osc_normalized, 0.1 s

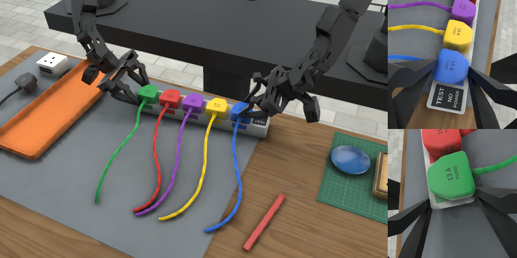R 390 -91 791, -8 60 -79, 99 11 -1, 60. L 364 183 823, 12 -65 -75, -99 -12 -6, 46. Camera 997 360 1384, -64 -32 -70, -43 90 -2

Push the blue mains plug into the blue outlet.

[0.000, 0.000, 0.000, 0.000, 0.000, 0.000, -0.50, 0.000, 0.000, 0.000, 0.000, 0.000, 0.000, -0.23]
